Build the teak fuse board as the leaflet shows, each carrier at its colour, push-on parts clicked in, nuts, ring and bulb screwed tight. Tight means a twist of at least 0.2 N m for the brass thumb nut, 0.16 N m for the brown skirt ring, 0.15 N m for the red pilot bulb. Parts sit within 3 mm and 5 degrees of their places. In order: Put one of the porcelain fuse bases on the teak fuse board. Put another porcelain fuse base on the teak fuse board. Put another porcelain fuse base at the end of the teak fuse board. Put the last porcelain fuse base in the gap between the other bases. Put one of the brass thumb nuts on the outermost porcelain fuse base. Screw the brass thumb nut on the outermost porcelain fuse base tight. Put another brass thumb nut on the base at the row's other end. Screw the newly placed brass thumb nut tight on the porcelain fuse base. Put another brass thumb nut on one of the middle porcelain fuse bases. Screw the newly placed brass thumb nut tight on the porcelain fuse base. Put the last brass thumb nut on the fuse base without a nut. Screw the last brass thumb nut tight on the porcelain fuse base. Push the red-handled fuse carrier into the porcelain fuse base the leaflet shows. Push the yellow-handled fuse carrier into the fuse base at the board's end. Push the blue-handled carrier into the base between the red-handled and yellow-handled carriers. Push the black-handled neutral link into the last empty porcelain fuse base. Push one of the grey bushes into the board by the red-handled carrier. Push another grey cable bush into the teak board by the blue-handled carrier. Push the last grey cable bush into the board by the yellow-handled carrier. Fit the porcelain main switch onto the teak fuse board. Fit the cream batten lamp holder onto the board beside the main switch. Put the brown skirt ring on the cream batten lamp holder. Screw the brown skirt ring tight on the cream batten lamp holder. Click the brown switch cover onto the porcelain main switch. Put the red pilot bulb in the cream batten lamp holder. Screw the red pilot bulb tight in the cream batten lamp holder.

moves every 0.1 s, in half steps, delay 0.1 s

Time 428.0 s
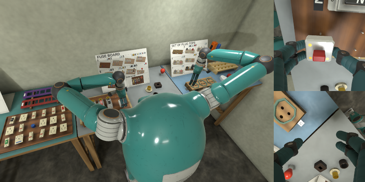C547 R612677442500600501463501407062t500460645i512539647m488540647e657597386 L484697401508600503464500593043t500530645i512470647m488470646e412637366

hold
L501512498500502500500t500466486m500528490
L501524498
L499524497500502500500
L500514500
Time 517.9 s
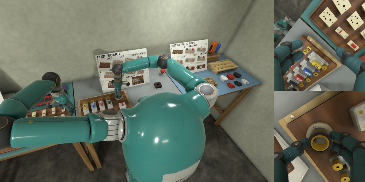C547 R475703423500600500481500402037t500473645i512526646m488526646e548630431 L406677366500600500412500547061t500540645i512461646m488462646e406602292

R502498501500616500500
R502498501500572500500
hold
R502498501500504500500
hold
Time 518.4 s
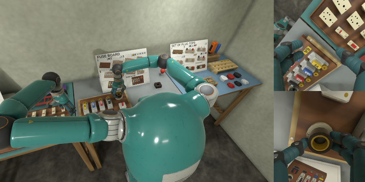C547 R475703424500600500425500434037t500473645i512527646m488527646e548629430 L406677366500600500412500547061t500540645i512461646m488462646e406602292

hold
Rt500513497i500490498m500490498
R500496500500492500500t500504499i500497499m500497499
R500496500500450500500t500499500i500501500m500501500
R500496500500404500500t500498500i500502500m500502500
R500498500500382500500t500497500i500502500m500503500
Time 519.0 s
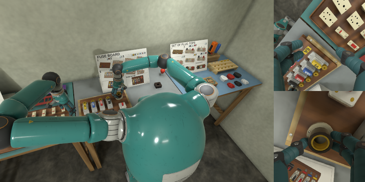C547 R475702424500600500453500412040t500471645i512529647m488528647e548629431 L406677366500600500412500547061t500540645i512461646m488462646e406602292

R500500500501380498500t500496500i500503500m500504500
R500502500501378498500t500494500i500506500m500507500
R498500499501378498500t500495500i500505500m500505500
R500500500500378500500t500496500
R500500500500378500500
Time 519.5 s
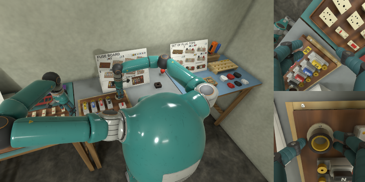C547 R475702424500600500549500413052t500465645i512534647m488534647e548630431 L406677366500600500412500547061t500540645i512461646m488462646e406602293

R500500500500378500500
R499500497501378498500
R499500497501378498500
R499500497501380498500
R500500500498380499500
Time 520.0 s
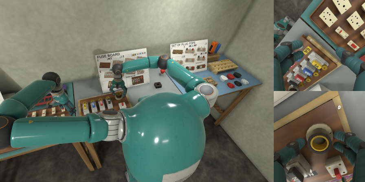C547 R475702423500600500599500517053t500464645i512535647m488535647e548631431 L406677366500600500412500547061t500540645i512461646m488462646e406602292

R500500500498378499500
R502500501500378500500
R501500498500378500500
R501500498501380498500
R500500500501380498500
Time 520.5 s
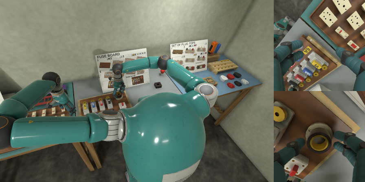C547 R475702423500600499538501593053t500464645i512535647m488535647e549631431 L406677366500600500412500547061t500540645i512461646m488462646e406602292

R502500501500380500500
R502500501498378499500
R502500501501378498500
R500500500501378498500
R500500500500378500500
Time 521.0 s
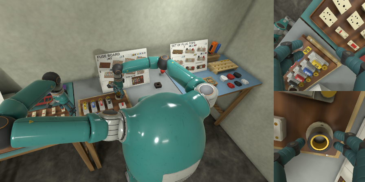C547 R475703423500600500433500574054t500464645i512535647m488535647e549632431 L406677366500600500412500547061t500540645i512461646m488462646e406602292

R499500502498388499500t500504500i500496500m500496500
R501500503500428500500t500505500i500495500m500495500
R500500500500474500500t500505500i500495500m500495500
Rt500505500i500495500m500495500
Rt500505500i500495500m500495500
